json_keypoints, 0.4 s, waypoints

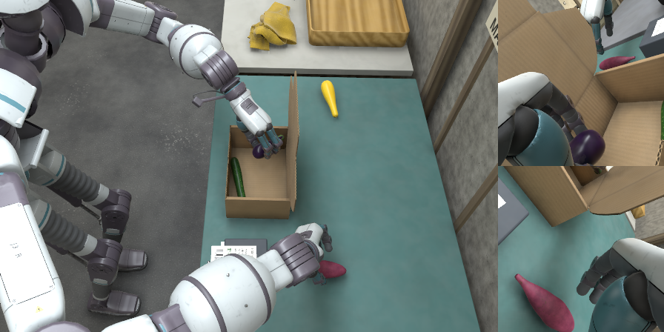R 752 -289 101, 45 -10 -89, 8 99 -7, 66, tips 21 15 153, 30 102 154, 5 101 155. L 605 57 104, 26 -11 -96, -68 68 -26, 33, tips 22 -30 153, 30 -85 154, 6 -82 154. Base. Camera 587 -774 1168, -1 58 -81, 100 3 0
{"right": {"points": [698.1, -277.7, 208.0, 748.6, -332.2, 104.4, 755.1, -246.7, 98.3], "thumb": [21.4, 14.9, 152.9], "index": [30.1, 101.6, 154.4], "middle": [5.4, 101.0, 154.6]}, "left": {"points": [574.1, 70.4, 218.9, 587.3, 75.5, 96.8, 623.6, 39.3, 110.8], "thumb": [21.6, -29.9, 152.8], "index": [30.0, -84.9, 154.1], "middle": [5.8, -81.8, 154.4]}, "base": [0.0, 0.0, 0.000]}

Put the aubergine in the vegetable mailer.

{"right": {"points": [698.1, -278.0, 208.7, 748.6, -332.5, 105.2, 755.2, -246.8, 99.1], "thumb": [21.5, 14.8, 152.9], "index": [30.0, 101.1, 154.4], "middle": [5.5, 100.7, 154.6]}, "left": {"points": [573.9, 70.1, 159.5, 592.5, 70.0, 39.4, 618.6, 44.0, 49.6], "thumb": [22.4, -43.2, 150.0], "index": [29.8, -77.0, 152.3], "middle": [6.0, -76.1, 152.6]}, "base": [0.1, 0.0, 0.000]}
